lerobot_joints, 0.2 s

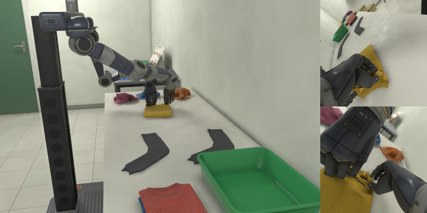R joints -18 62 -59 20 88 -53 -63, 552 157 839, -5 2 -100, 13 99 2, 13, tips 15 35 124, 21 64 126, 4 63 125, -13 64 123, -29 65 110. L joints 41 26 -45 78 54 -97 -91, 438 170 840, 5 2 -100, 14 99 2, 12, tips 15 -35 124, 21 -62 126, 4 -62 125, -13 -62 122, -28 -65 110. Torso joints 649. Base. Camera 212 -1543 1377, 16 94 -31, 98 -18 -1
{"right_j1.pos": -18.1, "right_j2.pos": 61.9, "right_j3.pos": -58.6, "right_j4.pos": 20.0, "right_j5.pos": 88.1, "right_j6.pos": -53.0, "right_j7.pos": -62.9, "right_grip.pos": 14, "right_thumb_x.pos": 15.3, "right_thumb_y.pos": 35.1, "right_thumb_z.pos": 123.9, "right_index_x.pos": 20.9, "right_index_y.pos": 64.0, "right_index_z.pos": 126.5, "right_middle_x.pos": 3.9, "right_middle_y.pos": 62.9, "right_middle_z.pos": 124.9, "right_ring_x.pos": -12.9, "right_ring_y.pos": 63.8, "right_ring_z.pos": 123.2, "right_little_x.pos": -28.8, "right_little_y.pos": 65.4, "right_little_z.pos": 110.3, "left_j1.pos": 40.8, "left_j2.pos": 26.3, "left_j3.pos": -44.8, "left_j4.pos": 78.4, "left_j5.pos": 54.3, "left_j6.pos": -96.7, "left_j7.pos": -91.2, "left_grip.pos": 13, "left_thumb_x.pos": 15.2, "left_thumb_y.pos": -34.8, "left_thumb_z.pos": 123.7, "left_index_x.pos": 21.1, "left_index_y.pos": -62.1, "left_index_z.pos": 126.2, "left_middle_x.pos": 4.2, "left_middle_y.pos": -62.1, "left_middle_z.pos": 125.4, "left_ring_x.pos": -13.4, "left_ring_y.pos": -61.7, "left_ring_z.pos": 121.8, "left_little_x.pos": -28.2, "left_little_y.pos": -64.8, "left_little_z.pos": 109.7, "t1.pos": 648.9, "forward.pos": 0.0, "left.pos": 0.0, "turn_left.pos": 0.0}

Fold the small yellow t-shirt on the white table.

{"right_j1.pos": -17.4, "right_j2.pos": 60.8, "right_j3.pos": -56.7, "right_j4.pos": 20.5, "right_j5.pos": 89.6, "right_j6.pos": -52.0, "right_j7.pos": -65.8, "right_grip.pos": 30, "right_thumb_x.pos": 15.3, "right_thumb_y.pos": 25.1, "right_thumb_z.pos": 123.9, "right_index_x.pos": 20.9, "right_index_y.pos": 68.0, "right_index_z.pos": 124.4, "right_middle_x.pos": 3.9, "right_middle_y.pos": 68.7, "right_middle_z.pos": 125.5, "right_ring_x.pos": -12.9, "right_ring_y.pos": 67.8, "right_ring_z.pos": 121.2, "right_little_x.pos": -27.8, "right_little_y.pos": 69.4, "right_little_z.pos": 109.3, "left_j1.pos": 40.6, "left_j2.pos": 26.6, "left_j3.pos": -45.8, "left_j4.pos": 79.7, "left_j5.pos": 51.6, "left_j6.pos": -97.0, "left_j7.pos": -89.5, "left_grip.pos": 31, "left_thumb_x.pos": 15.2, "left_thumb_y.pos": -24.8, "left_thumb_z.pos": 124.7, "left_index_x.pos": 21.1, "left_index_y.pos": -68.1, "left_index_z.pos": 125.2, "left_middle_x.pos": 4.2, "left_middle_y.pos": -68.1, "left_middle_z.pos": 125.4, "left_ring_x.pos": -12.4, "left_ring_y.pos": -67.7, "left_ring_z.pos": 121.8, "left_little_x.pos": -27.2, "left_little_y.pos": -69.8, "left_little_z.pos": 108.7, "t1.pos": 648.9, "forward.pos": 0.2, "left.pos": 0.1, "turn_left.pos": 0.0}
